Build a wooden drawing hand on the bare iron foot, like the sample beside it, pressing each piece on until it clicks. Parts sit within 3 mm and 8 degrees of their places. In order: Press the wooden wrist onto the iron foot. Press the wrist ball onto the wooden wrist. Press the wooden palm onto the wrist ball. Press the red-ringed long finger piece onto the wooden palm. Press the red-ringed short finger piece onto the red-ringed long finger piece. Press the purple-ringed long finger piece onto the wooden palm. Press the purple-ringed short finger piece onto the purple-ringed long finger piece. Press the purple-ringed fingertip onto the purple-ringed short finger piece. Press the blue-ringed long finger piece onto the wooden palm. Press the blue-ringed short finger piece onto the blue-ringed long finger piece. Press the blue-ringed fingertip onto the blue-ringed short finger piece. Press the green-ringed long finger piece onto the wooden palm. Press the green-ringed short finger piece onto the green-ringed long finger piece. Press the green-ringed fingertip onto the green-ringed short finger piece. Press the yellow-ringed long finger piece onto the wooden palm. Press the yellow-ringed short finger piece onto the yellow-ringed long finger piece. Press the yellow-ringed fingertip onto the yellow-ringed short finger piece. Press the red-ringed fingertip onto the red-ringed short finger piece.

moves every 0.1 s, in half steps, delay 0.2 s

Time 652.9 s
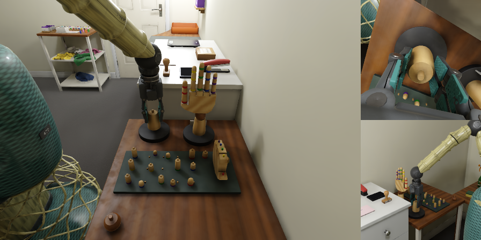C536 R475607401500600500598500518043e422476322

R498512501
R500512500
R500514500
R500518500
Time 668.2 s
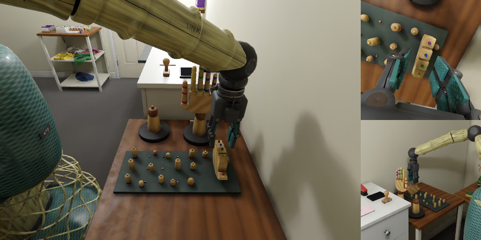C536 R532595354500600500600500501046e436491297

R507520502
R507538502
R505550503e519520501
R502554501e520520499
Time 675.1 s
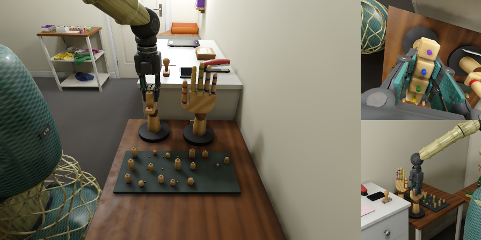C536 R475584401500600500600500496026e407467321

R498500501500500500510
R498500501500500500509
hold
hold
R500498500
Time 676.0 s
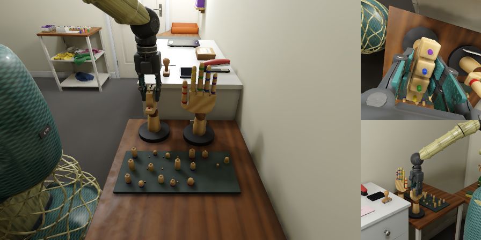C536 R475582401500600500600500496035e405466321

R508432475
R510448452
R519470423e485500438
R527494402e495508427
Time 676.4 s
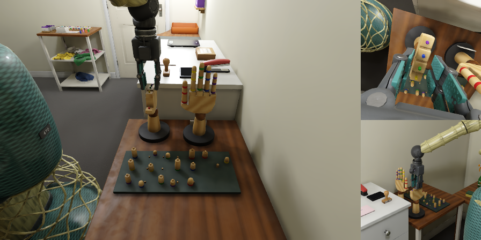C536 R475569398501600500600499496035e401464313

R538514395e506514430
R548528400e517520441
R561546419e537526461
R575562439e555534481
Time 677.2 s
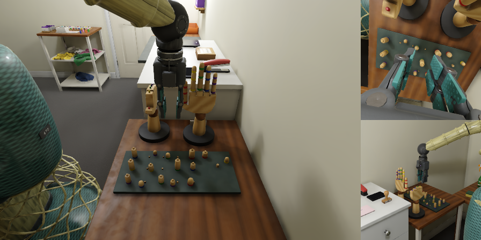C536 R498581365500600500600500497032e415475296

R546586486e557538512
R525578493e543530513
R510556499e528520511
R504532501
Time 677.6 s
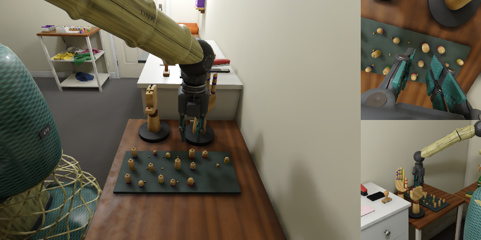C536 R511600361500600500600500496032e428484297

R501514502
R499504502500500500500
hold
R500498500
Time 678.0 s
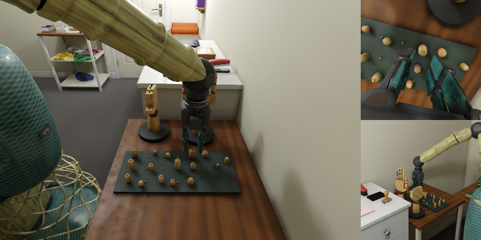C536 R511606361500600500600500497032e430485298

R500502500
R500512500
R500526500
R500542500
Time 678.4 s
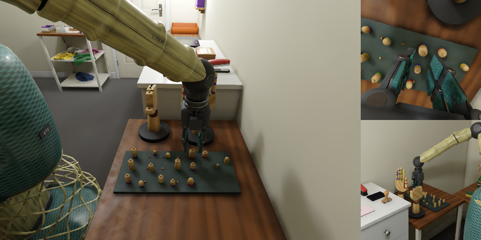C536 R511607361500600500600500497032e430485299

R500552500e522518506
R500544500e521518503
R500530500
R498512501
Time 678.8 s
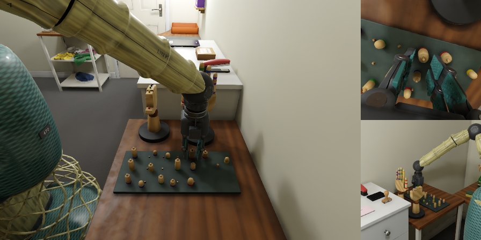C536 R512617361500600500600500497032e435488300

hold
hold
R500500500500500500468
hold
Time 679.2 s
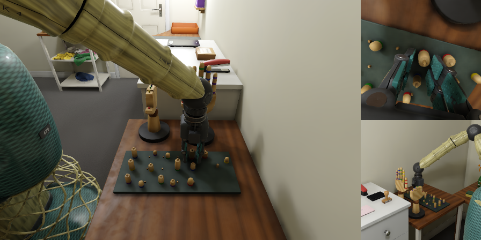C536 R511618361500600500600500496032e435489301

hold
hold
hold
hold
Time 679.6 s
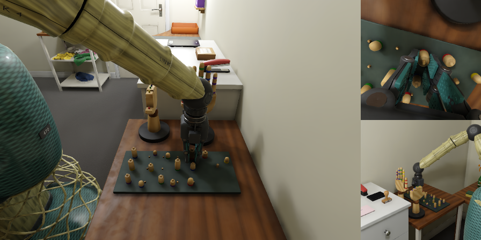C536 R511618361500600500600500496019e435489301

R498488501
R497474503
R491452506
R482434511e464472491
R463418518e452462490
R447410527e441456495
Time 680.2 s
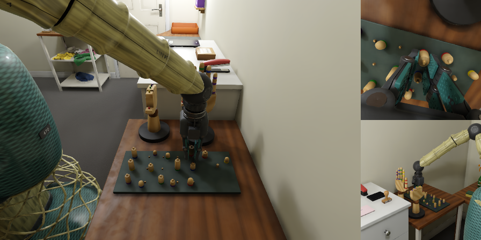C536 R510611361500600500600500497019e430485300

R438408533e435454499
R435410536e435456499
R435412536e435460499
R437418534e438464500
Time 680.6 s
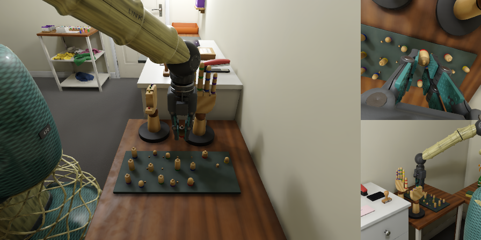C536 R499592367501600500600499497019e416475299

R438438533e447470502
R440462533e458476505
R441484528e467482507
R443498526e471486508
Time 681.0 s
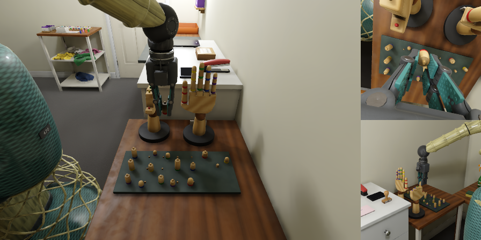C536 R485577374501600500600499497019e404468299

R456504520e479490508
R473504514e489494505
R488502507e496498501
hold
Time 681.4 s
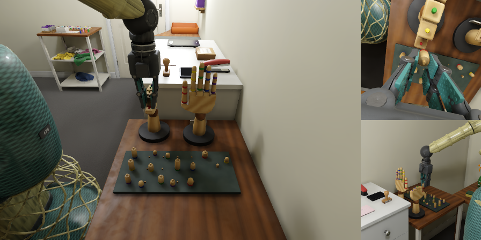C536 R475576379500600500600500497019e399465301

hold
hold
R501500504
R502502508
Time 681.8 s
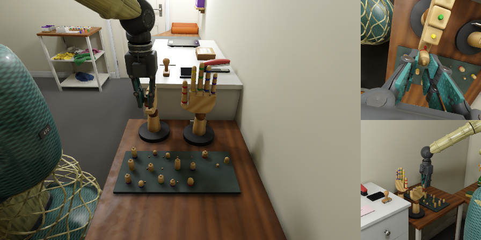C536 R474577379500600500600500496019e399465301

R501504510
R501504510
R501504510
R502508506
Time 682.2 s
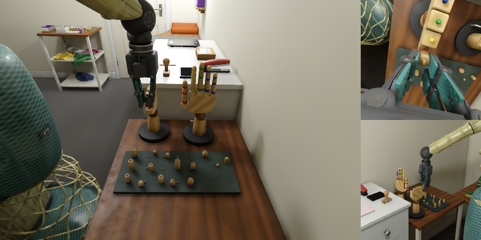C536 R474577381500600500600500496019e400465303

R501510502
R500512500
R500512500
R500512500
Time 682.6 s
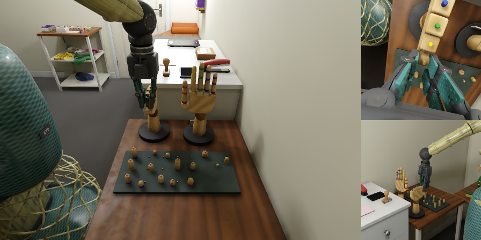C536 R474579382500600500600500496019e401465304

R500510500
R500510500
R500512500e510504497
R501518502
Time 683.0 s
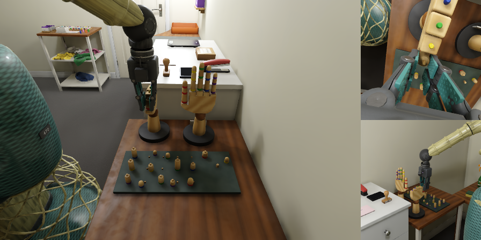C536 R474581382500600500600500496019e402466304

R501522502
R500500500500500500500
hold
R500500500498500501500
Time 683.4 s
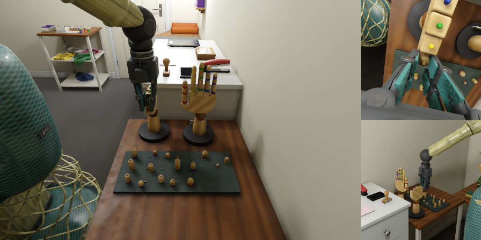C536 R474581382500600501600500497019e402466303

hold
hold
hold
R500500500500500500511
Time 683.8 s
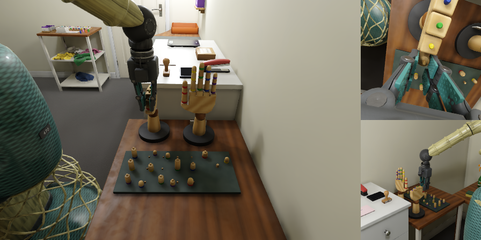C536 R474581382500600500600500497019e402466304

hold
R498500501498500501500
hold
R501496502
R501486498
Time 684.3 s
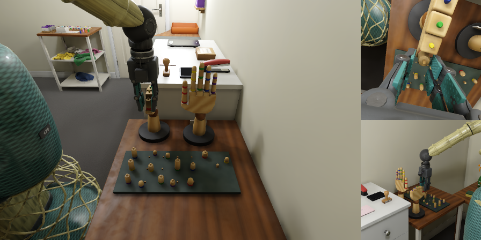C536 R474581382500600500600500497030e402466304

R500470494
R499446488e477494475
R502434483e476494471
R515448479e487498476
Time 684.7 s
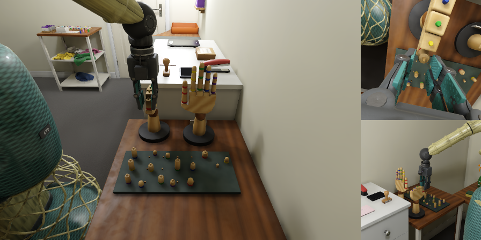C536 R474577381500600500600500497030e399465302

R534478479e509506487
R554522477e536518496
R572554474e559528503
R583572471e572536506
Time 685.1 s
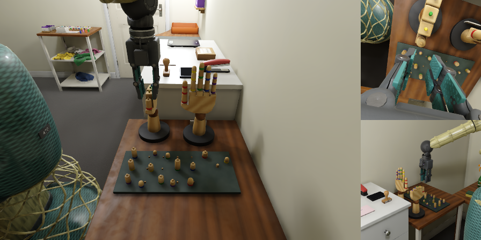C536 R479568376500600500600500497030e401466298

R591576469e578540506
R593580469e580544505
R593580469e578550506
R593580467e576554506
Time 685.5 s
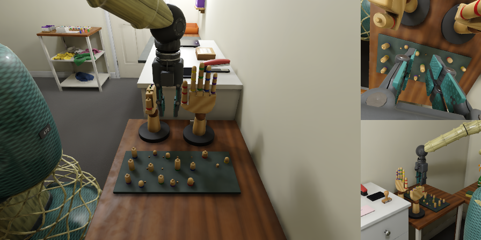C536 R495581371499600500600501497030e413472299

R589580468e574556505
R576576473e566552505
R559570480e552544507
R535550491e533530506
